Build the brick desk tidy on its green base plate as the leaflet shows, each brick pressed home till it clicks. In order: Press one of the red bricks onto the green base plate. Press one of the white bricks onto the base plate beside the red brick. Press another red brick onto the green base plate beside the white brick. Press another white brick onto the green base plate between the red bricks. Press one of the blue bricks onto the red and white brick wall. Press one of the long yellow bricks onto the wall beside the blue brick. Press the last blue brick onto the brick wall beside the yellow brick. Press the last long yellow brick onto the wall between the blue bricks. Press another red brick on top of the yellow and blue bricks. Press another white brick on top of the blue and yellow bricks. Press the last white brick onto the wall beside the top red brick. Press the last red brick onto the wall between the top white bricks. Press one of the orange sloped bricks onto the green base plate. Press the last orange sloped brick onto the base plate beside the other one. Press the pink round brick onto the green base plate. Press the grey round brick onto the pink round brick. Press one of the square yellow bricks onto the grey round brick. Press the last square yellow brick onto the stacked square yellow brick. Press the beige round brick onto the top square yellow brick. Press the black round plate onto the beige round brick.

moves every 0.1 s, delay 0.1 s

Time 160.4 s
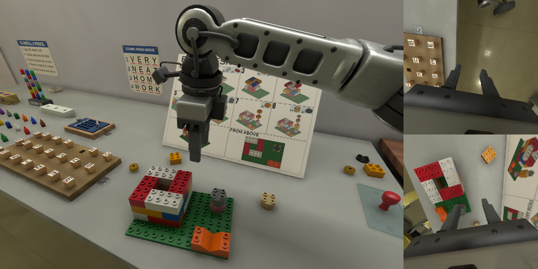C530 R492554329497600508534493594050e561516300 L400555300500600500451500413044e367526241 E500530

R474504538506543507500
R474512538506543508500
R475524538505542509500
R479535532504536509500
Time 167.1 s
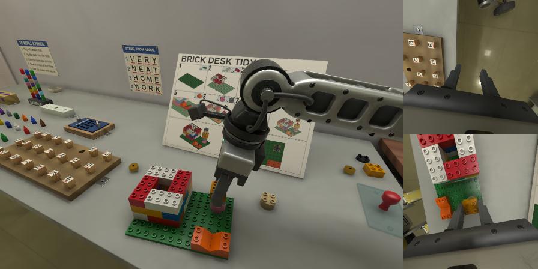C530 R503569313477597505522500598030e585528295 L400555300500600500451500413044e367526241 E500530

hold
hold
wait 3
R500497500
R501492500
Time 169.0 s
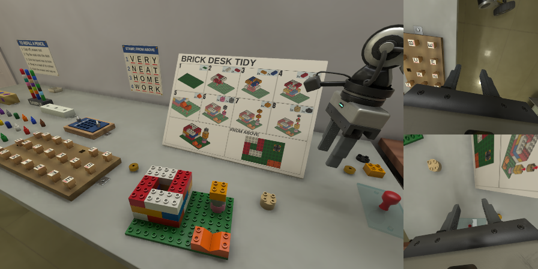C530 R567560331490599502525501597050e610527273 L400555300500600500451500413044e367526241 E500530

R570515520499501494500
R569521519499501495500
R559525516499501496500
R541525512500501496500
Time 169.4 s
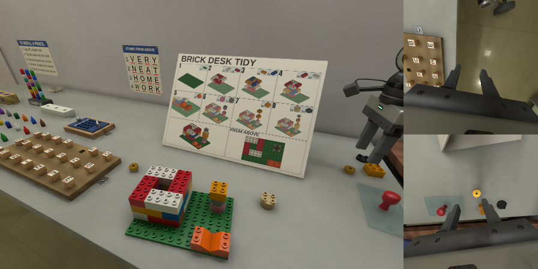C530 R597566339496600500527501596050e612529270 L400555300500600500451500413044e367526241 E500530

R522519508
R508511504
R501505501
hold
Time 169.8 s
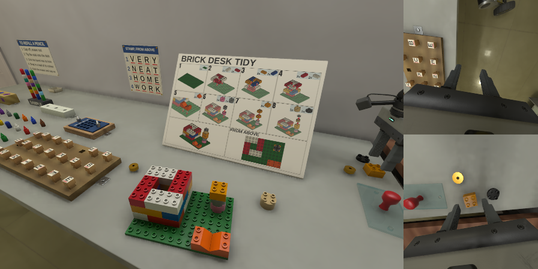C530 R608574342499600500528500596050e612531271 L400555300500600500451500413044e367526241 E500530

hold
R500500501
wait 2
R500508500
R499516500
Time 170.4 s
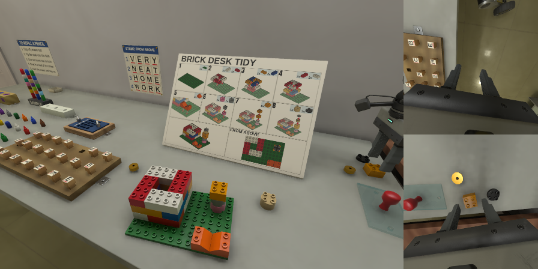C530 R608574342500600500528500596050e612532271 L400555300500600500451500413044e367526241 E500530

R500517499
R500512499
R500506500
hold
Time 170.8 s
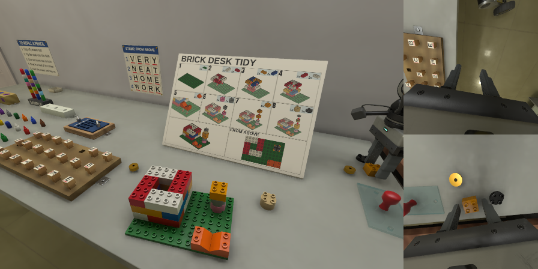C530 R608580342500600500528500596050e612534270 L400555300500600500451500413044e367526241 E500530

hold
R500500500500500500460
R500500500500500500460
R500500500500500500465
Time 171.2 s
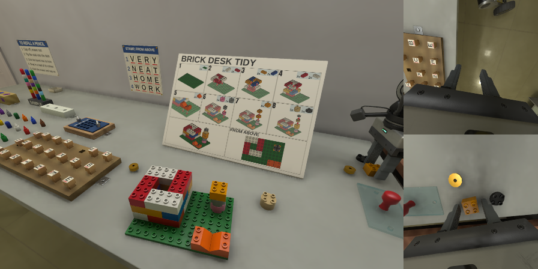C530 R608581342500600500528500596035e612534271 L400555300500600500451500413044e367526241 E500530

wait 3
R500499500
R499494500500499500500
R495486499500498500500e500493499
R481471495500492500500e500487499
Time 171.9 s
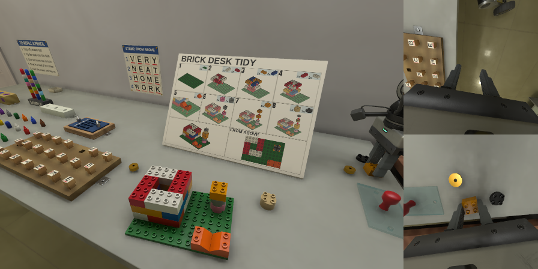C530 R608580342500600500528500596030e612534271 L400555300500600500451500413044e367526241 E500530

R466459491500485500500
R452457487499478500500
R443464485499474500500
R438479483499473500500
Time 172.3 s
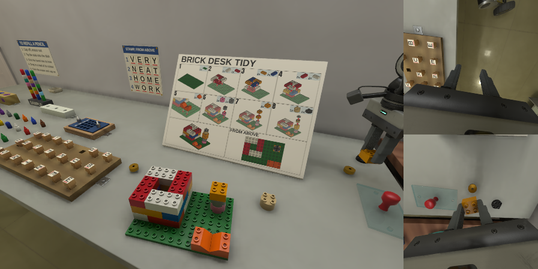C530 R595565339500600500508500600030e612529271 L400555300500600500451500413044e367526241 E500530

R437491483500473500500
R438499484500472501500
R438501484499472501500e486494516
R437501483499472501500e483487517
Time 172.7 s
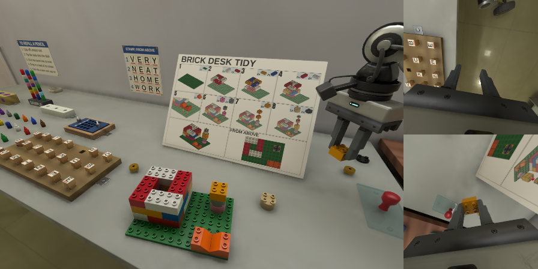C530 R569559331501600501468499595030e608527275 L400555300500600500451500413044e367526241 E500530

R437500483500472501500e478486520
R437500483500473501500
R437501484499473500500
R438500484499472500500
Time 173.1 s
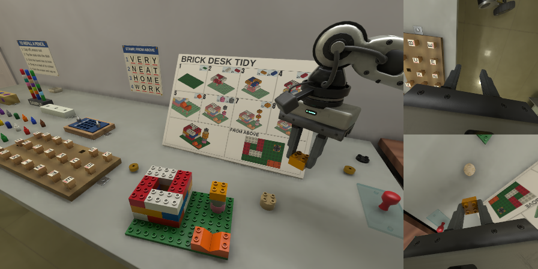C530 R543559324500600500433500574030e599522283 L400555300500600500451500413044e367526241 E500530

R439501484500472501500
R439501484500473501500
R443503485500475501500
R457505488500481500500
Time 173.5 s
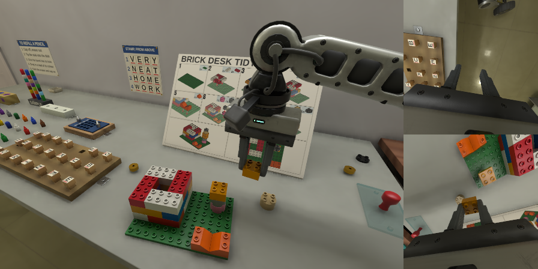C530 R516559317500600500409500541030e583520294 L400555300500600500451500413044e367526241 E500530

R473506493500488501500
R487504497500494501500
R496503499
hold
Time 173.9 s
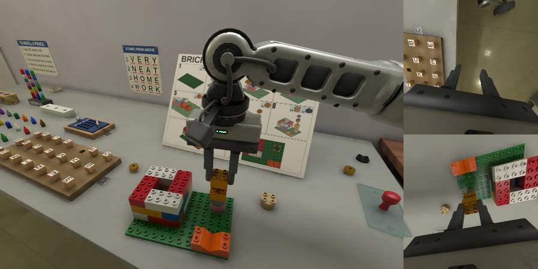C530 R503561313500600500402500521030e572521298 L400555300500600500451500413044e367526241 E500530

hold
hold
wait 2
R500502500500501500500
R500504501
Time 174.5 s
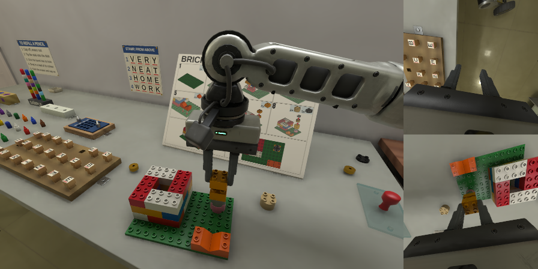C530 R503562313500600500402500521030e572521298 L400555300500600500451500413044e367526241 E500530

R501505501
R501505500
R500507500
R499510500
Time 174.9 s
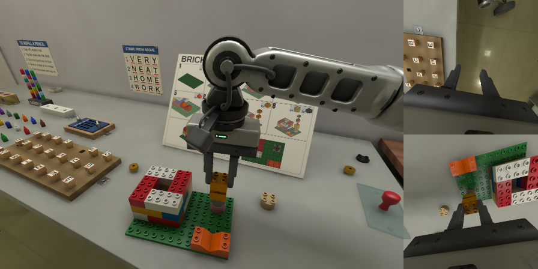C530 R503564313500600500403500522030e573522299 L400555300500600500451500413044e367526241 E500530

R500512500
R500513500e502503500
R500514500
hold
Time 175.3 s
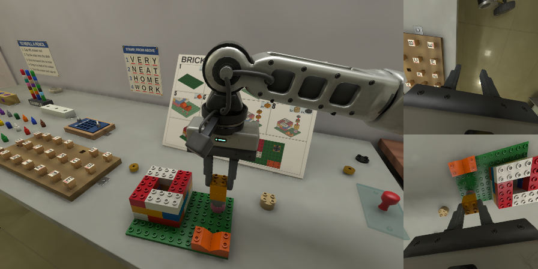C530 R503565314500600500402500522030e573523299 L400555300500600500451500413044e367526241 E500530

R500509500
R500504500
R500502500
R500500500
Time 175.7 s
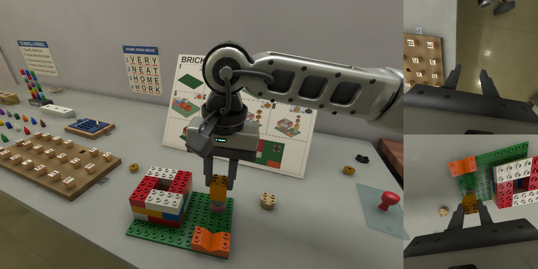C530 R503565313500600500403500522030e573522299 L400555300500600500451500413044e367526241 E500530

hold
hold
R500500500500500500520
hold
hold
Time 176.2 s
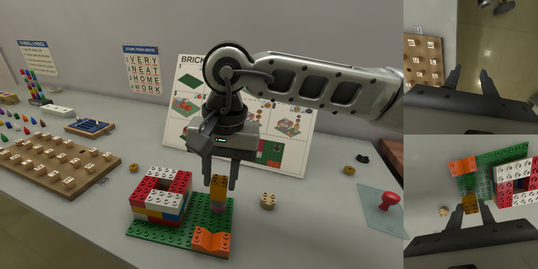C530 R503565313500600500403500522050e573522298 L400555300500600500451500413044e367526241 E500530

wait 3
R500495500
R501488500
R507476500500501500500
R518463501500503500500e513473488
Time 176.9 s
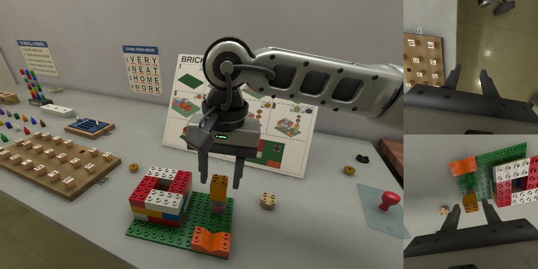C530 R503563313500600500403500522050e573521298 L400555300500600500451500413044e367526241 E500530

R529465503500505500500e522473484
R537483504500506500500e530490484
R542509504500507500500
R543532504500507500500
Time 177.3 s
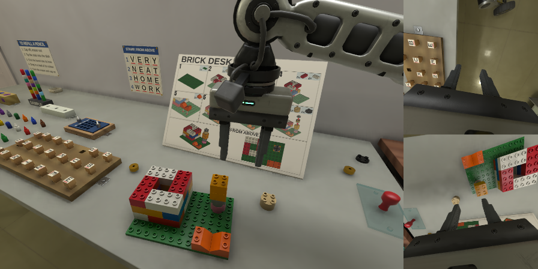C530 R514551314499600500404499528050e581513293 L400555300500600500451500413044e367526241 E500530

R535545503499506499500
R524550502499504499500
R513541501500502500500
R505526500
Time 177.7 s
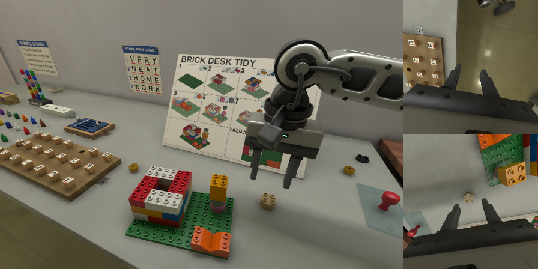C530 R529567316500600500407500537050e594523288 L400555300500600500451500413044e367526241 E500530

R501512500
hold
hold
hold
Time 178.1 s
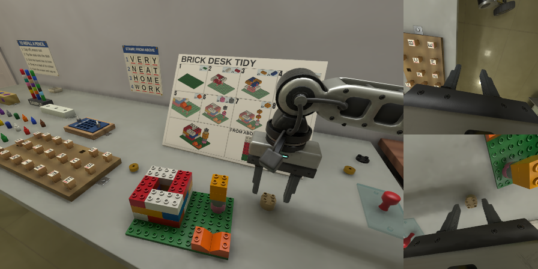C530 R531575316500600500407500537050e596527287 L400555300500600500451500413044e367526241 E500530

R499508500500499500500
R498516500500498500500
R498517499
R499512499500499500500e500501500
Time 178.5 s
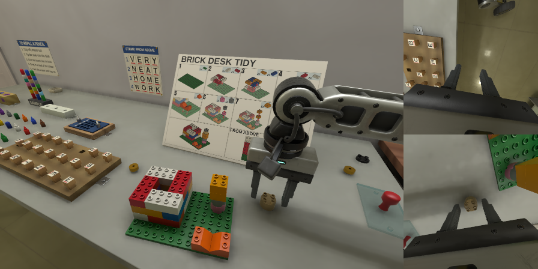C530 R530579316500600500406500535050e596529287 L400555300500600500451500413044e367526241 E500530

R500506500
hold
R500500500
hold
R500500500500500500460
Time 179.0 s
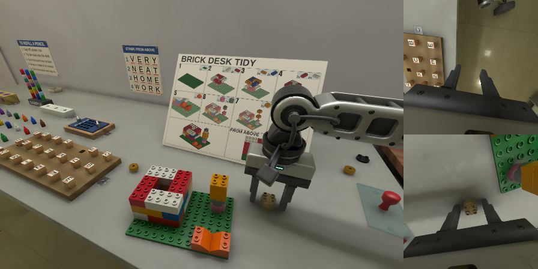C530 R530581316500600500406500535050e596528287 L400555300500600500451500413044e367526241 E500530

R500500500500500500460
R500500500500500500460
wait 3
R500499500
R500492500
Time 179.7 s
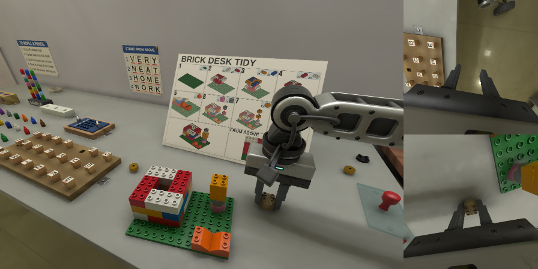C530 R530581316500600500406500535029e596528287 L400555300500600500451500413044e367526241 E500530

R497482500
R487463499500498500500
R476447498500496500500
R467447497500495500500
